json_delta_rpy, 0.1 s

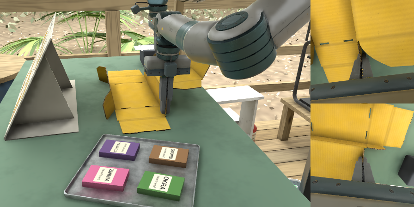R 578 -77 92, -3 -1 -100, 35 -94 0, 2. L 522 192 18, 2 1 -100, -93 -36 -2, 3. Base. Camera 440 1044 434, 12 -90 -42, -99 -14 1

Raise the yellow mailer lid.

{"right": {"grip": 0.23}, "left": {"position": {"x": 0.1, "y": 0.1, "z": -0.7}, "grip": 0.00}}
